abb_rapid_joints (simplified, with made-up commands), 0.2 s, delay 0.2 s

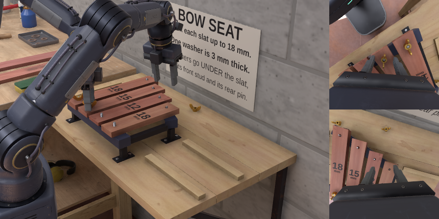R joints -13 47 18 65 -33 71 12, 593 -38 173, 16 7 -99, 39 -92 0, 53. L joints -2 30 32 112 -38 60 -158, 379 71 108, 0 0 -100, 56 83 0, 53. Torso joints 519. Base. Camera -152 -1135 735, 50 74 -45, 83 -56 -1
T_ROB_R: MoveAbsJ [-13.0,47.2,17.7,65.0,-33.5,70.8,12.0], v10, fine, tool0;
T_ROB_R: g_MoveTo 53.0;
T_ROB_L: MoveAbsJ [-2.0,29.8,32.0,112.1,-38.1,60.0,-157.7], v10, fine, tool0;
T_ROB_L: g_MoveTo 53.3;
Set_torso [519.3];
Set_base [0.0,0.0,0.0];

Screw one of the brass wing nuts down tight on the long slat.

T_ROB_L: MoveAbsJ [-6.9,28.5,25.6,112.1,-34.8,58.2,-129.5], v150, fine, tool0;
